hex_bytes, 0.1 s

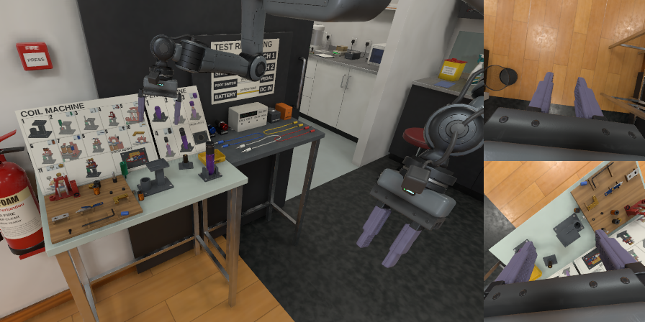R -243 350 822, -11 98 -17, -97 -14 -18, 94. L 235 344 314, -35 91 -23, -56 0 83, 36. Base. Camera 1523, 2 51 86, 100 -5 0

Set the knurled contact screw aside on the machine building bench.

8008008008008008000008008008008008008009EB8017FD7BF
